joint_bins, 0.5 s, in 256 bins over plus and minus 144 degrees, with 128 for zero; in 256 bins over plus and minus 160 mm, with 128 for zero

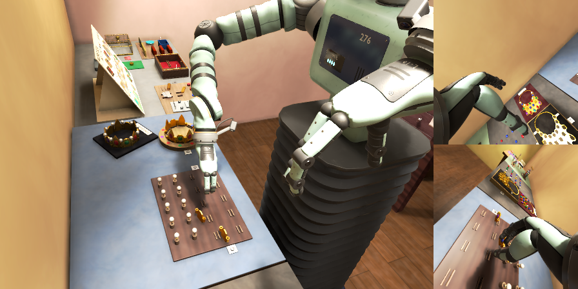R joints 65 36 -85 96 78 -43 16, 410 7 84, -1 -3 -100, 30 96 -3, 22, tips 12 22 105, 20 57 105, 6 57 106. L joints 85 104 -60 115 120 -85 60, 420 373 462, 0 0 -100, -100 0 0, 81, tips 13 10 103, 18 -89 104, 3 -90 105. Torso joints 387. Base. Camera 615 533 651, -31 -73 -61, -94 34 6

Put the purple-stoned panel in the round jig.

120 109 136 124 104 91 191 70 128 128 128 128 128 128 128 128 128 128 128 128 128 128 128 128 255 128 128 128 128 128 128 128 128 128 128 128 128 128
